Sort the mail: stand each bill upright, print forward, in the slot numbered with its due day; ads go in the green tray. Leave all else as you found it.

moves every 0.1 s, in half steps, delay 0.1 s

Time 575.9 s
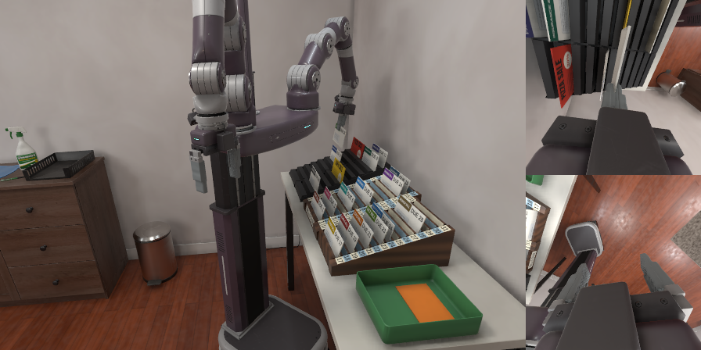C521 R471573424499600500435499424094e475459463 L595601640482598500402482495002e580487612

L526502384
L524502384
L524502384
L526502384
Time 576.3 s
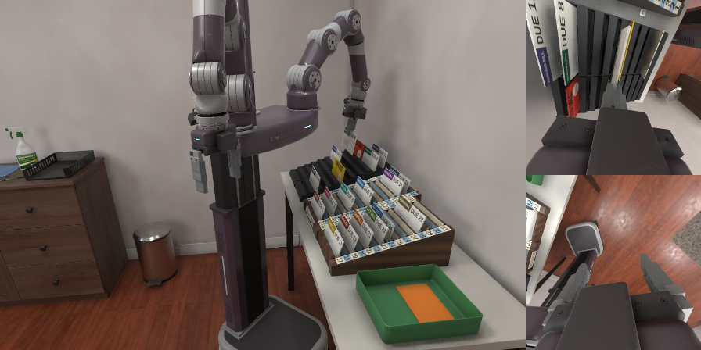C521 R471573424499600500435499424094e475459463 L601601616482598500402482495002e587482600

L526504384
L526504384
L525504386
L525502386
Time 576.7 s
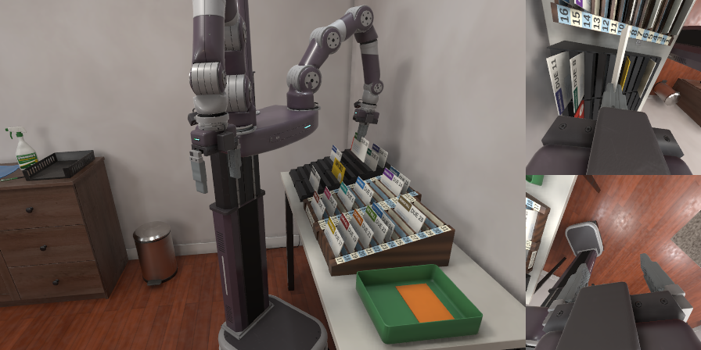C521 R471573424499600500435499424094e475459463 L607602592482598500402482495002e593481585

L525502386
L525502386
L525504386
L525504386
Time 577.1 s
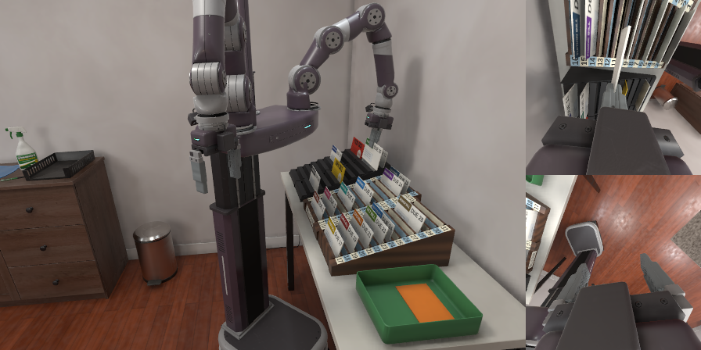C521 R471573424499600500435499424094e475459463 L612603568482598500402482495002e598481568

L525504386
L525502386
L525502386
L527504389
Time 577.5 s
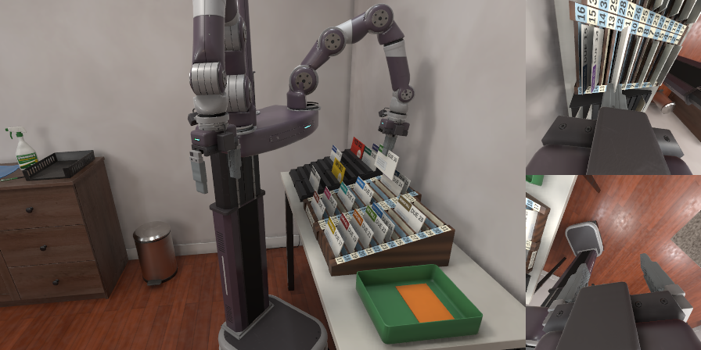C521 R471573424499600500435499424094e475459463 L618604544482598500402482495002e600483551

L527504387
L527504387
L525504386
L525506386
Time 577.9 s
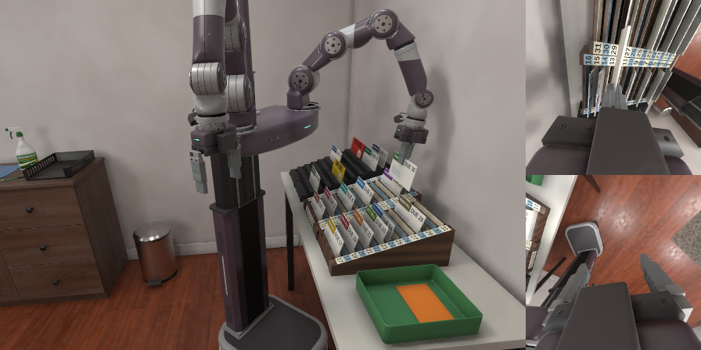C521 R471573423499600500435500424094e475459463 L624605520482598500402482495002e600488537

L525514388
L521524393
L515536412
L506544433
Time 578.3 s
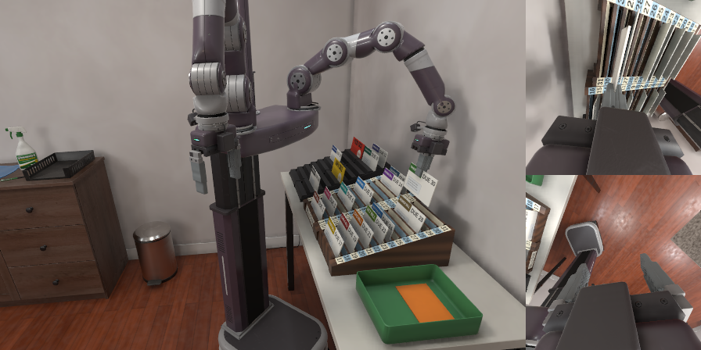C521 R471573423499600500435500424094e475459463 L629608497481598500402481495002e600498523

L499540462
L497530484
L497516497
hold
